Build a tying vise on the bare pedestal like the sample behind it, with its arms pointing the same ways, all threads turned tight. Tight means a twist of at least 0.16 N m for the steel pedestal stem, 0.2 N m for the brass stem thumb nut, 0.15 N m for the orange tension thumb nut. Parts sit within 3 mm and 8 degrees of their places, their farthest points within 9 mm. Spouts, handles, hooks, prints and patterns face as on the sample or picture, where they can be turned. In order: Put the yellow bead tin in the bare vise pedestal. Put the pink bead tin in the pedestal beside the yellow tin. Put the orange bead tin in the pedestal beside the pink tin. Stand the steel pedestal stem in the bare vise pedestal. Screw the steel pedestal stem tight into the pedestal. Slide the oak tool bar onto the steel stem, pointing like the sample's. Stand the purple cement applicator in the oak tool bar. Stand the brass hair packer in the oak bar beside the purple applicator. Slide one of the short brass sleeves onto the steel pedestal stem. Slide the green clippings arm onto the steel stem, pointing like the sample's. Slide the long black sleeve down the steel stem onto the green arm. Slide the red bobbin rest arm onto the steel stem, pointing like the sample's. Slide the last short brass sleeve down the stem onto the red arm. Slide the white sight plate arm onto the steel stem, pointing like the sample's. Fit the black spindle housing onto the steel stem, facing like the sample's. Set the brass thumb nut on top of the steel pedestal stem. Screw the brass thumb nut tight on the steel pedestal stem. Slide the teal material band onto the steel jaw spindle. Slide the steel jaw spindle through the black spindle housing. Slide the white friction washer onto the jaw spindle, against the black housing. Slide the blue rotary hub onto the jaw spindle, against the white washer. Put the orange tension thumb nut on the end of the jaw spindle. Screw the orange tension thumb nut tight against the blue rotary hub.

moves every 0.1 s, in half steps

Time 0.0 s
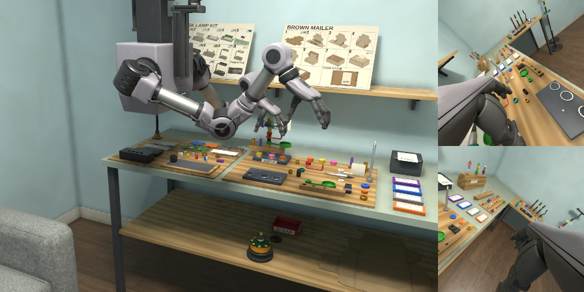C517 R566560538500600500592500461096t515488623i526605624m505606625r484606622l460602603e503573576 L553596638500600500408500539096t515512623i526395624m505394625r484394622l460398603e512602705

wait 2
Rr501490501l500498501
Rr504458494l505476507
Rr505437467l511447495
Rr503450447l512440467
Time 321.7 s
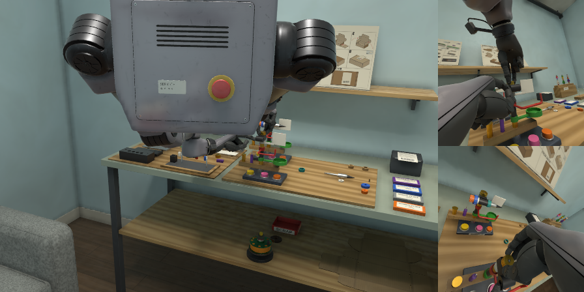C517 R543589616501600500589500545018t513529625i522562625m505562626r488543556l472540551e523544523 L526608602581558508460564435000t532422595i526390621m505460564r489463559l473464554e456562514

R498498502498480502500t499500500i500501500
R498498502500454502500t500499500
R498500500500428502500i500501500m500500499 Li500501501
R500502498500410502500t500499500i500502500m500501500
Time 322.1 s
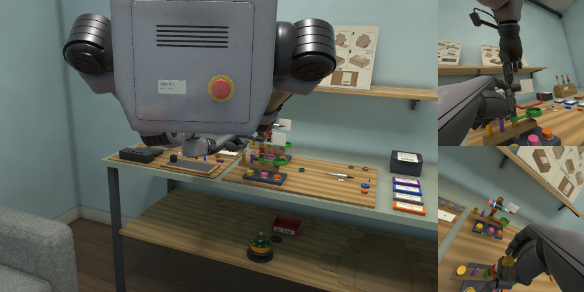C517 R542589616500600499566501575022t513528625i522564625m505565626r488543556l472540551e524552519 L526608602581558508460564435000t532422595i526390621m505460564r489463559l473464554e456562514

R502500498500400502500t500495499i501505500m500505499r500499501l500499501
R502500498502400502500t501496499m500506499r500499505l500499504
R500500500502400502500t502497500m500504500r500499505l500499504
R500500498502400502500t502500500i500502500r500499505l500499505
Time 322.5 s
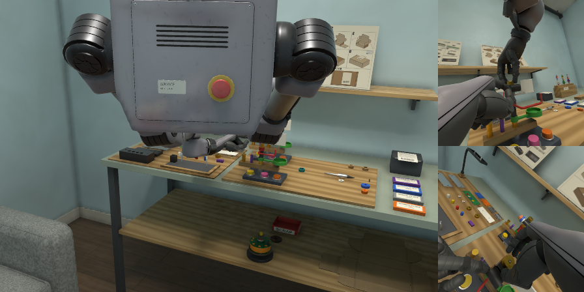C517 R542589616499600499500501600031t514523624i522568625m505570625r488541561l473539555e532559515 L526608602581558508460564435000t532422595i526390622m505460564r489463559l473464554e456562514

R502498498502396502500i500501500r500499505l500499504
R504500499502398502500m500499500r500499504l500499504
R504500501502400502500r500499503
R502500500501400504500
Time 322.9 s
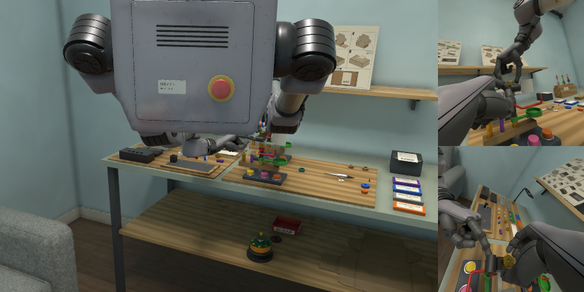C517 R543589616499600501433499574030t515524624i522569625m505569625r489540565l473538559e545553521 L526608602581558508460564435000t532422595i526390622m505460564r489463559l473464554e456563514

R502498500501414504500
R504498499502434502500
R503498496500456502500 Li500500499
hold
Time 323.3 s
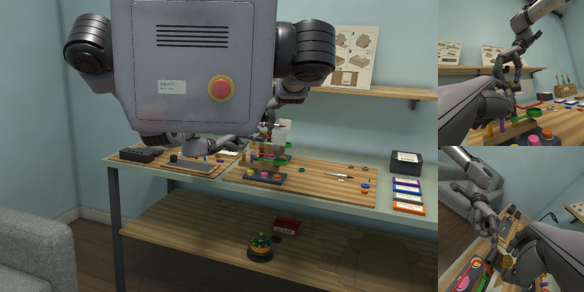C517 R543589616497600500408497540030t515524624i522569625m505569625r489540566l473538560e551533531 L526608602581558508460564435000t532422595i526390621m505460564r489463559l473464554e456563514

hold
L500500498
hold
hold
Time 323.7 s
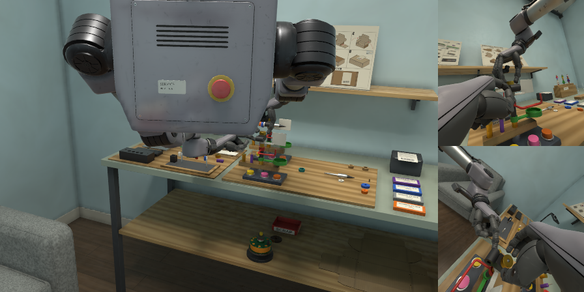C517 R543589616497600500408497540030t515524624i522569625m505569625r489540566l473538560e551532532 L526608602581558508460564435000t532422595i526390621m505460564r489463559l473464554e456563514

R500502500t500503500i500497500m500496500 Li500500501
R500504500t500507500i499493500m500495500
Rt500509500i500495500m500495500 Li500501501
Rt500504500i500495500m500495500
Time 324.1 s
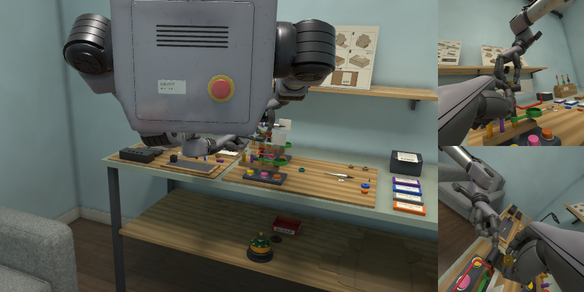C517 R543589616497600500408497540020t514529625i522565626m505564625r489540566l473538560e551531532 L526608602581558508460564435000t532422595i526390622m505460564r489463559l473464554e456563514

Rt501500500i500499500m500499500
Rt502517494i499490497m500492496r500500499l500500499 Li500499500
Rt504533486i499483494m500486493r500500497l500500497
Rt506542478i498478491m500481490
Rr500500497l500500498 Li500500499
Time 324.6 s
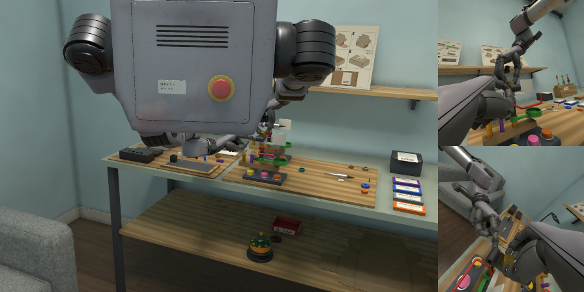C517 R543590616497600500408497540016t514531624i522563625m505562624r489540563l473538557e551531532 L526608602581558508460564435000t532422595i526390622m505460564r489463559l473464554e456563514

Ri498477490m500481490r500500497l500500498
R498500502502512498500l500500498 Li500499499
R498500502500530498500t506539481i498477491m500481491r500500497l500500498
R498500500500546500500t506536483i498479492m500483492l500501498 Li500499500
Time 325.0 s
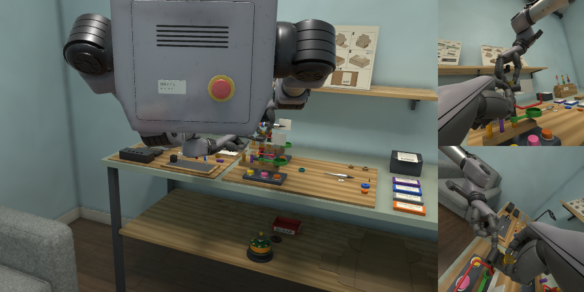C517 R543590616498600501412498548016t513531624i522563625m505561624r489540560l473538555e550539529 L526608602581558508460564434000t532422595i526390621m505460564r489463559l473464554e456563514

R498500502500556500500t506534485i498481493m500484493r500501497l500501498
R498500502502564500500t506532486i499483493m500486493l500501498
R498500502502566500500t506530487i499484494m500487494r500501498l500501498
R498500502500566500500t506529489i499485495m500488495r500501499
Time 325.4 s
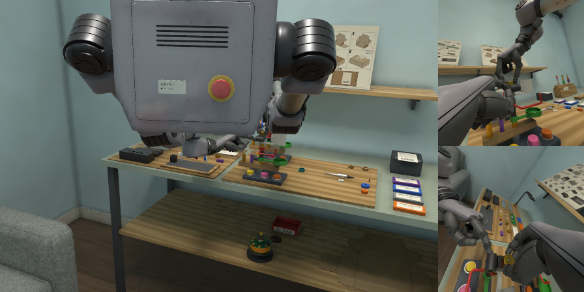C517 R543590616498600502440497580016t513531624i522562625m505561625r488541557l472539552e545555520 L526608602581558508460564434000t532422595i527389621m505460564r489463559l473464554e456563514

R498500502500566498500t507528489r500501499l500501499 Li500501500
R498500502500566498500i499486495r500502499l500501499
R498500502500566498500t506528489m500489495
R497500504500562500500
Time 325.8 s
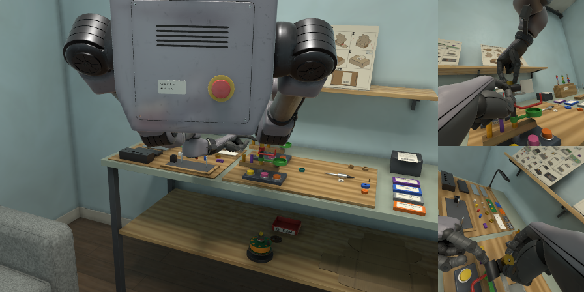C517 R543590616500600502482498598016t513530624i522562625m505561625r488543556l472540551e536560514 L526608602581558508460564434000t532422595i526390621m505460564r489463559l473464554e456563514

R497500504502558500500t507529488i499485494
R497500504502546498500t507530488m500488495 Li500501501
R498498502500526498500t508531487m500488494
Rt508532486i499485494m500487494 Li500500501
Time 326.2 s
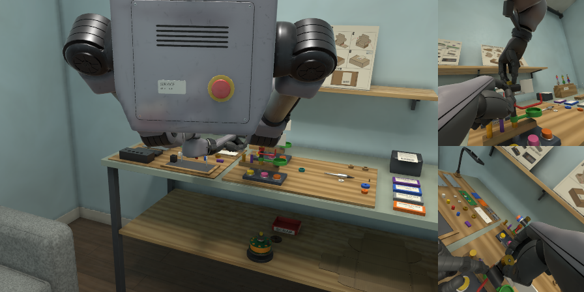C517 R543590616501600502513497599016t512530624i522562625m505561625r488543556l472540551e530561513 L526608602581558508460564434000t532422595i526390621m505460564r489463559l473464554e456563514

Ri499484494
Rt509533486
R499498504502508500500 Li500501500
R499500504502526500500 L502500500500500502500
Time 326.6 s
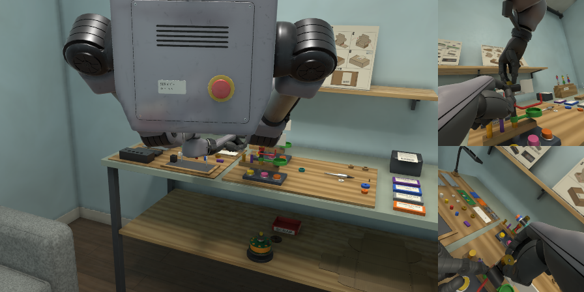C517 R543590616501600503515497599016t513530624i522562625m505561625r488543556l472540551e530561513 L526608602581558508460564434000t532422595i526390622m505460564r489463559l473464554e456563514

R497500504500540500500
R497498504500544500500 Li500499499
R497498504500536498500 Li500500499
R497498504502520498500 L500500500
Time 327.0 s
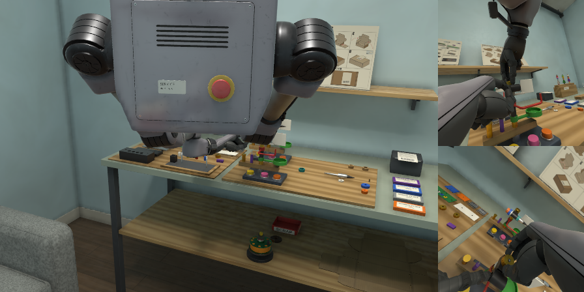C517 R543590616502600502541497591016t513530624i522562625m505561625r488543556l472540551e526559514 L526608602581559508460564434000t532422595i526390621m505460564r489463559l473464554e456563513

hold
hold
R497498504500502500500 Li500500501
Rt509532486
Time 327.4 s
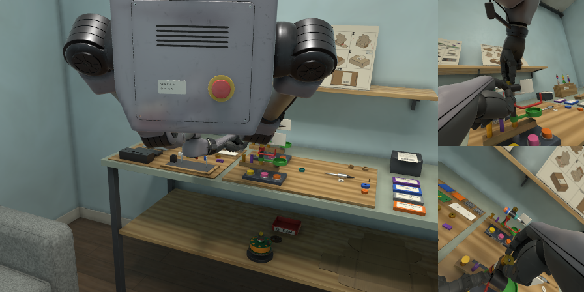C517 R543590616502600502544497590016t513530624i522562625m505561625r488543556l472540551e526559514 L526608602580559508460564434000t532422595i527389621m505460564r489463559l473464554e456563513

Li500501501
R497498504502506500500
R497498504502524500500
R497498504500540500500
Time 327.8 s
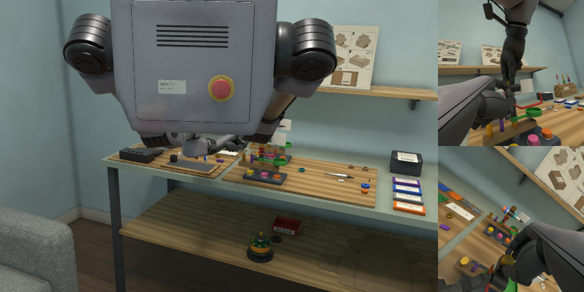C517 R543590616502600502550497587016t513530624i522562625m505561625r488543556l472540551e525558514 L526608602581559508460564434000t532422595i526390621m505460564r489463559l473464554e456563513

R497498504500550500500
R499498504502550500500
R499498504502546500500
R499498504500536498500
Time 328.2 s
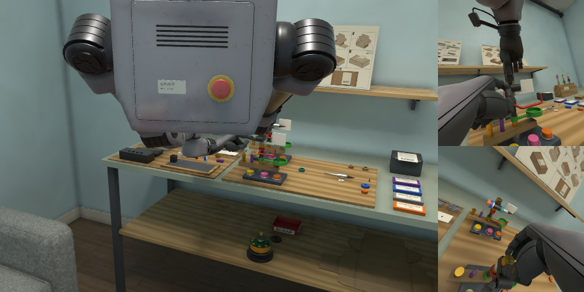C517 R543590616503600502575497566016t514530624i522562625m505562625r488543556l472540551e523552518 L526608602581559508460564434000t532422595i526390621m505460564r489463559l473464554e456563513

R499498504500520498500
Rt509533486
R500498502
hold
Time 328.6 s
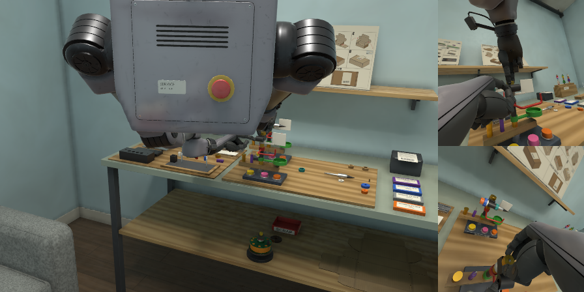C517 R543590616504600501580497559016t515530624i522562625m505562625r488543556l472540551e523550520 L526608602581559508460564434000t532422595i526390621m505460564r489463559l473464554e456563513

R500498502500508500500 Li500501500
R499498504500524500500
R499498504502532500500
R500498502502522500500
